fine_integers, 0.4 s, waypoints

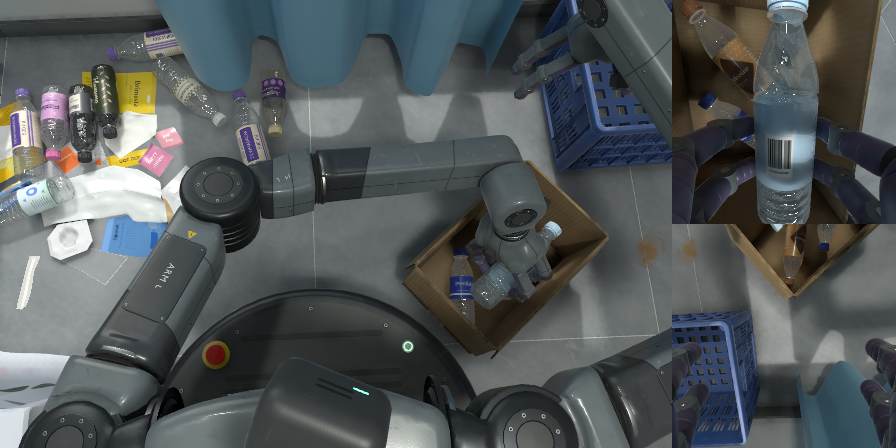R 603 -452 416, 0 0 -100, 0 100 0, 151, tips 22 -87 176, 22 87 176, -22 87 176, -22 -87 176. L 317 -366 215, -26 -21 -94, -73 -60 33, 49, tips 22 35 175, 22 -34 175, -22 -33 175, -22 34 175. Camera 147 -39 1291, 25 -1 -97, -4 -100 0
60296,-45160,41627,4,31414,0,15130,2211,-8744,17599,2211,8727,17604,-2211,8727,17604,-2211,-8724,17605,31682,-36613,21540,25578,-12123,-2129,4910,2211,3455,17543,2211,-3375,17537,-2211,-3285,17515,-2211,3419,17514

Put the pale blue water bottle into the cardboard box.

60292,-45140,41632,-1,31415,-2,15130,2211,-8739,17601,2211,8718,17607,-2211,8718,17607,-2211,-8718,17607,31709,-36664,13364,25609,-12139,-2008,3422,2211,2824,17421,2211,-2304,17293,-2211,-2323,17311,-2211,2403,17315
